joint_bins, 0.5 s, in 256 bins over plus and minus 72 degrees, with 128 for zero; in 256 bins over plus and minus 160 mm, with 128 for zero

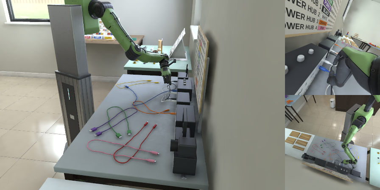R joints -1 41 73 -107 142, 262 -591 75, -7 -33 -94, -86 -46 23, 11, tips 17 28 106, 17 66 108, 7 43 74, -10 40 66. Torso joints 833. Base. Camera -1059 -1297 663, 74 53 -41, 58 -81 0

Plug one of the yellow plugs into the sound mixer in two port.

124 128 134 129 131 20 128 130 127 128 127 127 128 128 128 128 128 128 128 128 128 128
